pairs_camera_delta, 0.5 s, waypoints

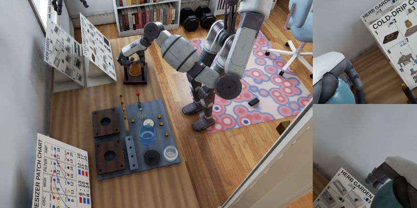R -437 -501 1251, 0 59 80, -91 33 -24, 119, tips 21 -14 152, 30 130 154, 6 130 155. L -138 -216 1324, -5 61 79, 97 -17 19, 29, tips 24 -24 133, 25 -93 135, 9 -54 92. Base. Camera 1162, -1 -60 -80

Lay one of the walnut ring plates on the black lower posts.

R: position x=+0 y=+0 z=+0 thumb thumb_x=+0 thumb_y=+0 thumb_z=+0 index index_x=+0 index_y=+0 index_z=+0 middle middle_x=+0 middle_y=+0 middle_z=+0 | L: position x=-111 y=+146 z=-56 rotation rx=+0.2 ry=+1.1 rz=+0.5 grip=-1 thumb thumb_x=+0 thumb_y=+0 thumb_z=+0 index index_x=+0 index_y=+0 index_z=+0 middle middle_x=+0 middle_y=-1 middle_z=+0 | base forward=+0 left=+0 turn_left=+0.0
